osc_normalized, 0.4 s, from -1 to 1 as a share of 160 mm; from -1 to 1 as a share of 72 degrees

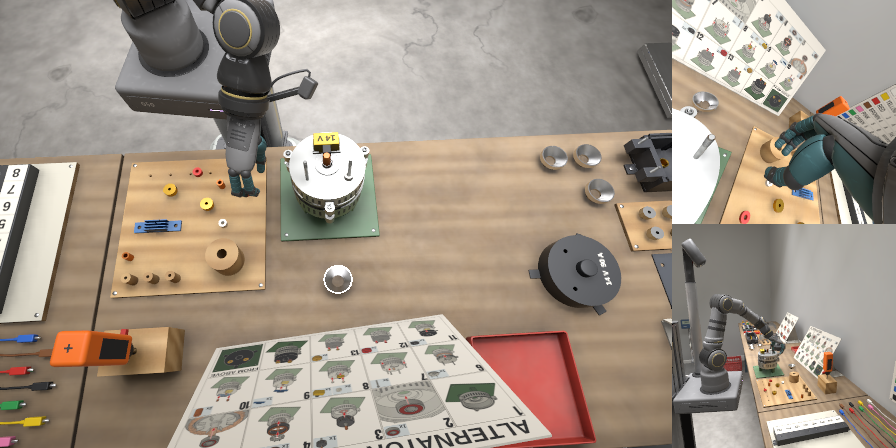R 391 255 169, -1 0 -100, 98 -22 -1, 26, tips 13 20 104, 20 59 105, 5 59 105. Base. Camera 642 403 674, -35 -2 -94, -10 100 1

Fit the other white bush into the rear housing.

[0.104, -0.383, -0.441, 0.002, -0.009, -0.212, 0.34, 0.000, 0.000, 0.000, 0.000, 0.000, 0.000, 0.000, 0.000, 0.000, 0.000, 0.000, 0.000]
